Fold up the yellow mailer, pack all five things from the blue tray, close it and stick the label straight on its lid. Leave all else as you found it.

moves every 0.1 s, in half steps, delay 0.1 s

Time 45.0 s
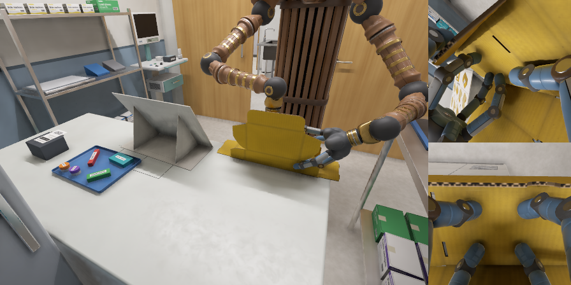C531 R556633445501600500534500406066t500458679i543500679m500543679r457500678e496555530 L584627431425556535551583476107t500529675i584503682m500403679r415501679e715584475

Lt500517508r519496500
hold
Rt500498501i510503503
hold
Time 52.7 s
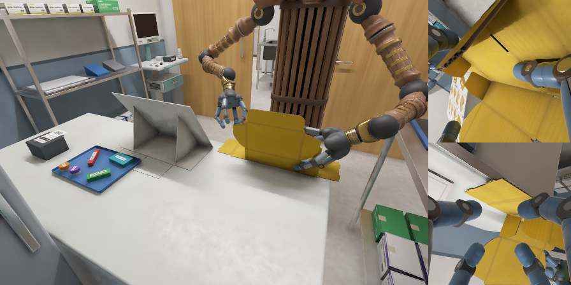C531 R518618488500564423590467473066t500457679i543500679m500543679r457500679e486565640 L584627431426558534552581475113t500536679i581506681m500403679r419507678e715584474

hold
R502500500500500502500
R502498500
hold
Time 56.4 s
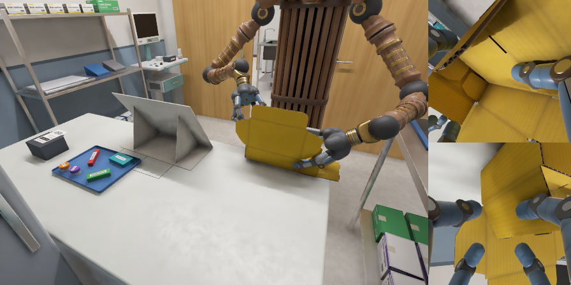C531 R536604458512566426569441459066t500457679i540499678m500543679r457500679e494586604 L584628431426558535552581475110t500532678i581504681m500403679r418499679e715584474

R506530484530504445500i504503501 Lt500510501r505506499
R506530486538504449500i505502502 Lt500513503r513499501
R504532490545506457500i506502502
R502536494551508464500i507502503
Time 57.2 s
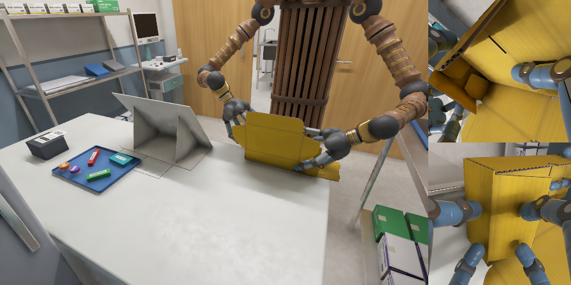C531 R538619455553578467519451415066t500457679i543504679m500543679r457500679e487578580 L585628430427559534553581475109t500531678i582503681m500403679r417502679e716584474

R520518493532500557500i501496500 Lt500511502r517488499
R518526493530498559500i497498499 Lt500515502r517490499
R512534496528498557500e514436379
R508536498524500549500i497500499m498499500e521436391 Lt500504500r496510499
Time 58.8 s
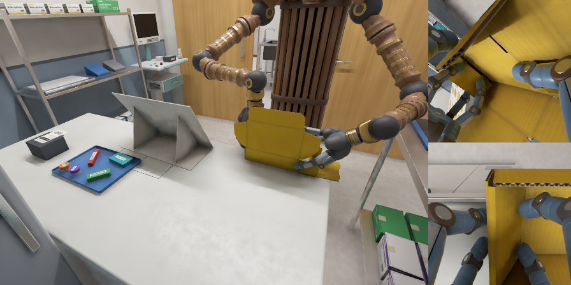C531 R539629454500600500531500405050t500474680i544501679m501544679r473500680e485554543 L584628431426558534552581474112t500534679i581504681m500403679r419501679e716584474

R498500502t500520486i463499482m500463482r529501479
R498498502t500527482i457499476m500458476r538500472
R500498502t500522485i472499484m499472483r531501477
R502498502t500517488i483496491m495483491r524503482
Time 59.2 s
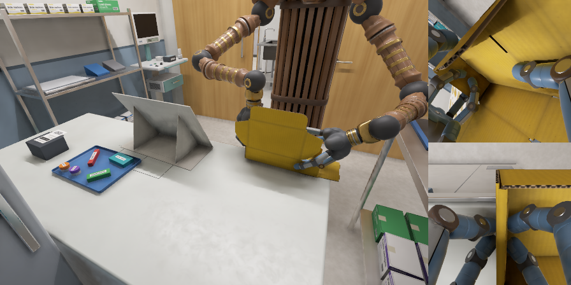C531 R538629455500600500531500405015t500485672i521502670m503520669r487497671e485554544 L584628431426558535552581474112t500535679i581505681m500403679r419501679e716584474

Ri487492493m492486493r523505483
R500496500t500517488i487490493m490487493
Ri488489493r523505482
R498498502
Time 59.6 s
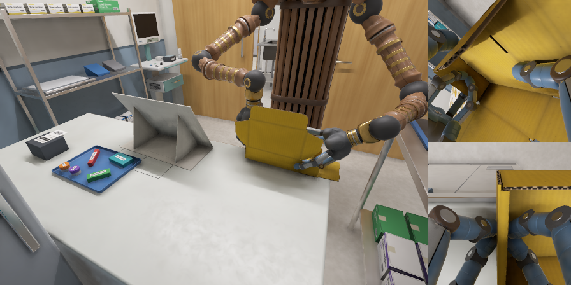C531 R538628455500600500531500405012t500486672i518505669m505518669r489496670e484554544 L584628431426558535552582474112t500535679i581505681m500403679r419501679e716584474

Rt500518487i488487492m488488492r524506481
R496498502
Ri488485493m487488493
hold
Rt500518486i489483493m485488493r525506480
hold
R496500502t500519485i489481492m484489493r525507479
R496508502
R496516504i490480493m482489494r526507479
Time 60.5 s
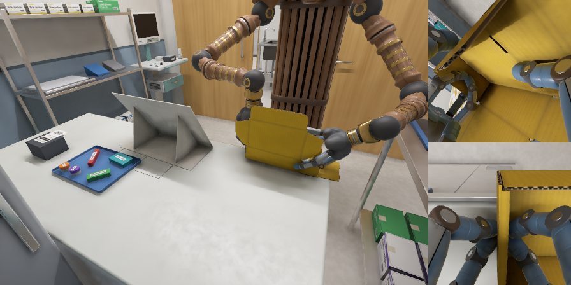C531 R538628455501600500531499405012t500486672i518505669m505518669r489496670e484554545 L584628431426558535552582475112t500535679i581504681m500403679r419501679e716584475

R498522504t500520485i490479493m482490494r526508478
R498524502t500520484i491478493m481490494
R498528502t500515489i482495488m495482488r523504482
R498536502
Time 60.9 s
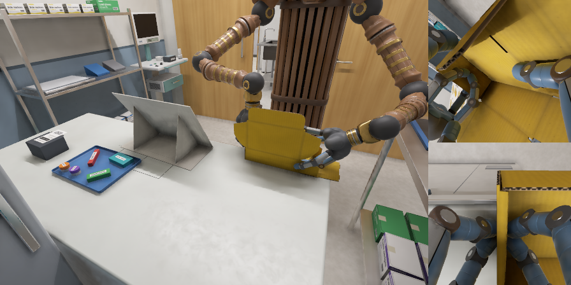C531 R538631455501600499531499405012t500486672i518505669m505518669r489496670e485555546 L584628431426558535552582474112t500535679i581504681m500403679r419501679e715584475

R498536502
Rt500514491i482494490r521504485
hold
hold
R500512502t500509494i488493494m493489494r515504490
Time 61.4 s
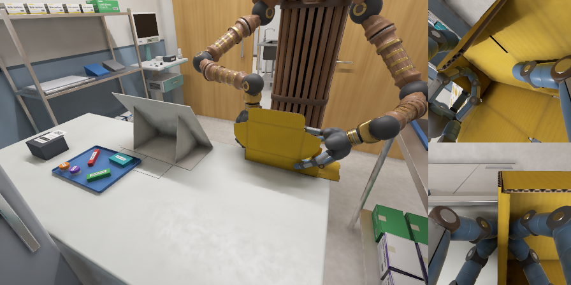C531 R537632455501600499531499405011t500487671i518507668m507518668r490496669e485556546 L585628431426558535552582474112t500535679i581504681m500403679r419502679e715584474

R500500502t500504498i496493499m493496499r509504495e500492492
R500498502t500500501i503493502m493503502r502504499
R500498502t500497502i507493504m493507504r498503502
Rt500495503i510494505m494510505r495503503
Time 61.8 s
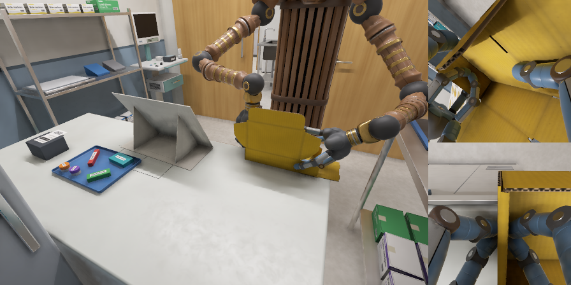C531 R537631455501600500531500405014t500486672i520506670m506519670r489497670e485555545 L584628431426558535552581474112t500534679i581504681m500403679r419501679e716584474

Rt500493504i510497505m496510505r492503505
Rt500497503i507498504m497507504r495502504
Rt500489504i502499505m499503505r485501506
hold
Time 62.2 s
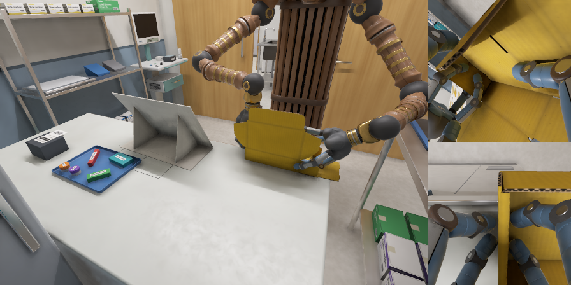C531 R537631455500600500531500405030t500480676i530501676m500530676r482500675e485555545 L584628431426558535552581474112t500535679i581504681m500403679r419501679e716584474

hold
Rt500497501
hold
L500500500500500500500
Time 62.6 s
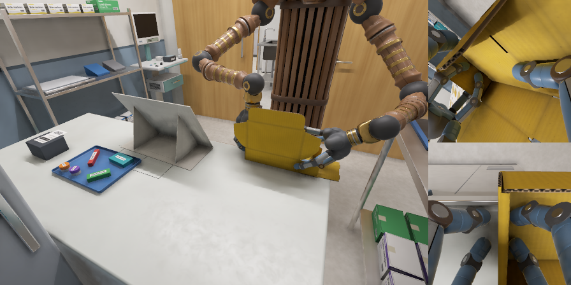C531 R537631455500600500531500405040t500471679i530500679m500530679r471500678e485555545 L584628431426558535552582474112t500535679i581504681m500403679r419501679e716584474

hold
L500500500t500499499r502498500
Lt500496499r504496500
Lt500495498r506496500
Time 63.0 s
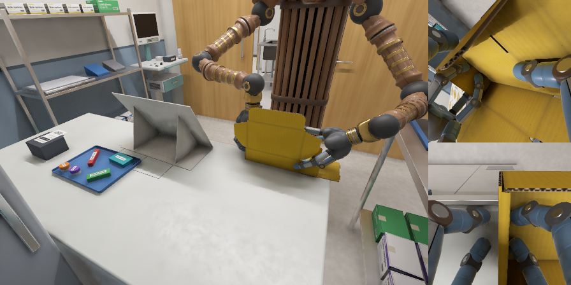C531 R537632455500600500531500405040t500470679i530500679m500530679r470500678e485555545 L585628431427559534553581473113t500535679i580504681m500403679r418501679e716583474

L500502502502498504500t500495499r508496500
R500498504 L500508502506498508500t500498500r509498500
L498512502508498510500t500503502r510500500
R500500504
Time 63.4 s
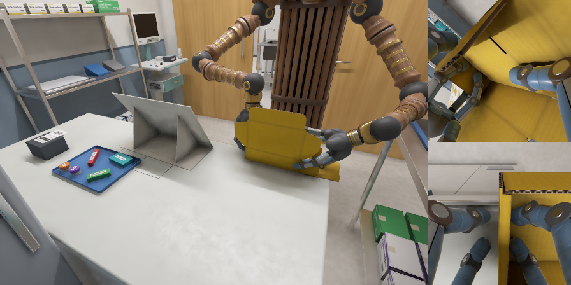C531 R538631455500600500531500405040t500470679i530501679m500530679r470500678e484555545 L585628430425557535551582476106t500529677i580503682m500403679r420497679e716584475

L496512504504500508500
Ri500499500 L496512504t500509501r500505500
Lt500513501r500508500
L496512504t500517501r501510500
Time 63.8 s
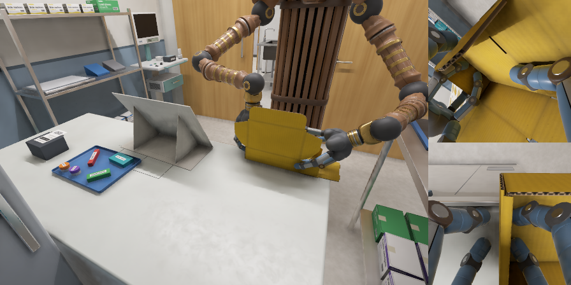C531 R538631456500600500531500405040t500470679i530501679m500530679r470500678e484555545 L585628430426557535552582475108t500531678i581504681m500403679r419499679e715584475

Lt500519502r502508500
Rm499499500 Lt500519502r504502500
R498500502i499498500 Lt500516503r505495500
hold
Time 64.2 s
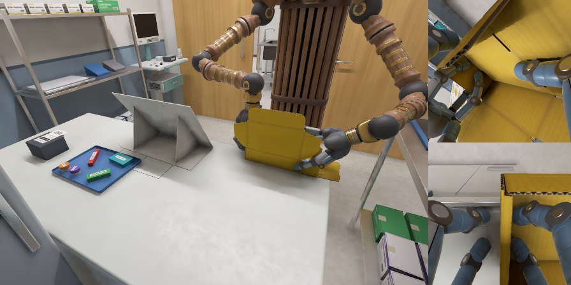C531 R537631456500600500531500405040t500470679i530501679m501531679r470500678e484555545 L584627431426558535552582475115t500538678i580505681m500403679r419507679e715584474

hold
Lt500496500r501494500
R500498500 Lt500494501r502491500
R500490500i498497499m498498499 Lt500492501r503489500
R502480498 Lt500497501r504491500
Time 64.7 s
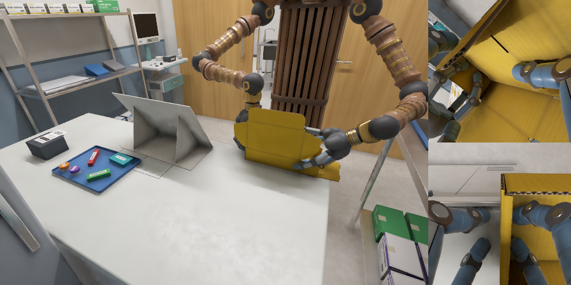C531 R537631456500600500531500405040t500470679i531500679m501530679r470500678e484555545 L585628430426558535552581475109t500532678i580503681m500403679r419499679e715584474

R502472498 Lt500504501r505497500
R502470498m500499500 Lt500512501r506504501
R500480498i500501500m501500500
Ri501502500
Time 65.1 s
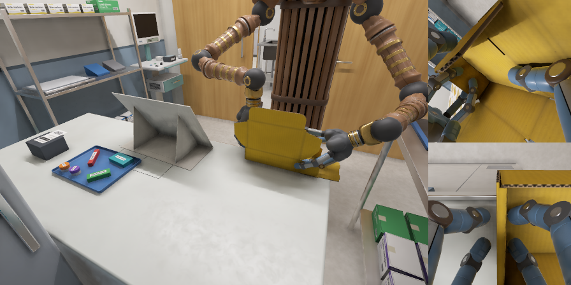C531 R538626455500600500531500405039t500470679i529498679m499529678r470500678e484553544 L585628430426557535552582476106t500529679i580503681m500403679r419494679e716584475

Rm501501500
R500500500
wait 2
Rt500504500i497500500m500497500r503500500
Rt500509500i491500500m500491500r508500500
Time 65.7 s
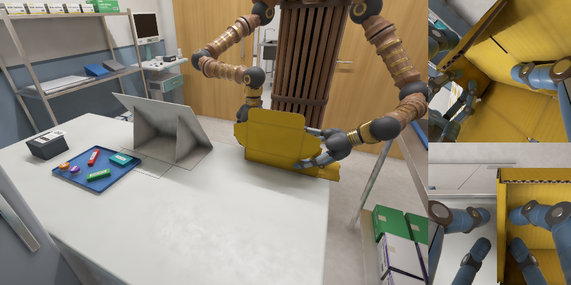C531 R538625455500600500531500405039t500470679i530500679m500530678r470500678e484552544 L585628430426557535552582475109t500532679i580505681m500403679r419498679e715584475

Rt500512500i489500500m500489500r511500500
Rt500510500i488500500m500488500r511500500
Ri499500500m500498500r505500500
Rt500501500m500501499r505500500
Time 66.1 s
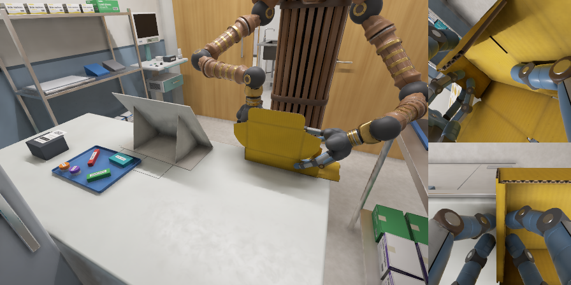C531 R538625455500600500531500405019t500482679i521500680m501521680r481500679e484552544 L585628430426557535552582475109t500532679i580505681m500403679r419498679e715584475

R498500502t500508495i488499493m499488493r509500494
Rt500515491i475499486m499476486r520500487
Rt500516490i473499484m499474485r520501486
Rt500517490i472498483m498473484r520502487
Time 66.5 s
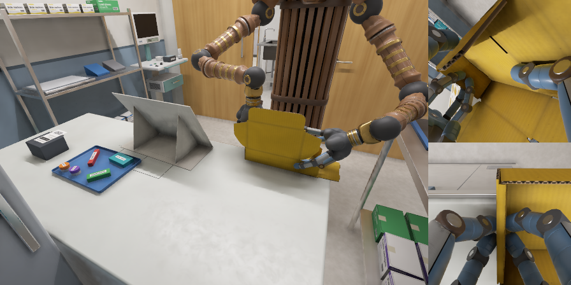C531 R538625455500600500531500405013t500485678i518503677m503517677r487498675e484553544 L585628430426557535552582475109t500532679i580505681m500403679r419498679e715584475

Rt500520487i472494481m494472482r522504485
Rt500522485i469494478m494469478r525505482
Ri469493478
Rm493470479
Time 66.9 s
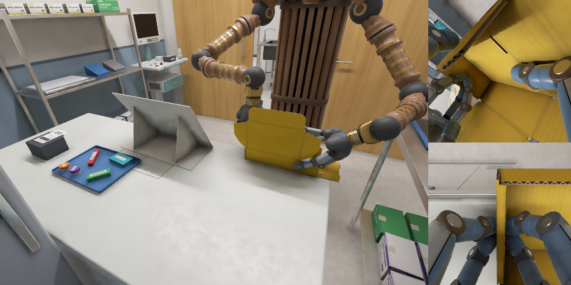C531 R538625455500600500531500405010t500486677i516504677m504515676r488497674e484553544 L585628430426557535552582475109t500532679i580505681m500403679r419498679e715584475

Ri470492479r524506483
hold
hold
Ri470490479m492470479r523507484
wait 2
R498500502
R500508500t501522485i470488479m491470479r523508484
R500516500
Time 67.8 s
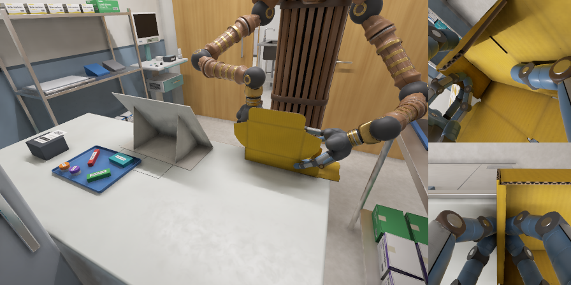C531 R538626455500600500531500405009t500486677i515503676m503515676r488497675e484553544 L585628430426557535552582475109t500532679i580505681m500403679r419498679e715584475

R500520500
R500528500t501522485i471487479m490471479r523509484
R500536500i469497478m497470478r526503481
R500544500i468497477m497469477r527503480
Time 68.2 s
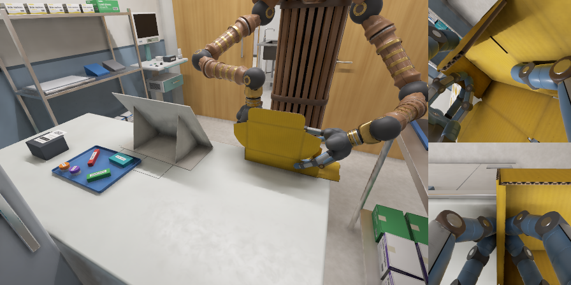C531 R538626455500600500531500405009t500486677i515503676m503515676r488497674e484553544 L585628430426557535551582475110t500533679i580505681m500403679r419498679e715584475

R500552500t500523484i467497476m496467476r528503479e510514496
R502552500t500524483i465496474m495466475r529504478
R502552500t500526482i463496472m495465473r531504476
Rt500526481i463496471m495464472 Lt500504500r503503499
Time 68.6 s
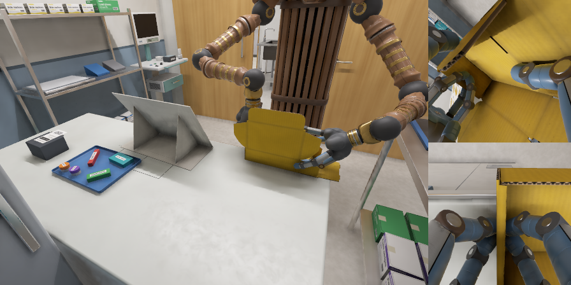C531 R538627454500600499532499405007t500487676i515504675m505513674r490496672e484553544 L585628430426557535551582475110t500532679i580505681m500403679r419499679e715584475

Lt500506500r504504499
Lt500509501r505505498
Rt500524483i465496474m495467475r529505478 Lt500512502r507504499
R502544502t500522486i468496478m495470479r526505482 Lt500515503r509503499
R502540502t500520487i471496480m495472481r523505484 Lt500516503r511501501
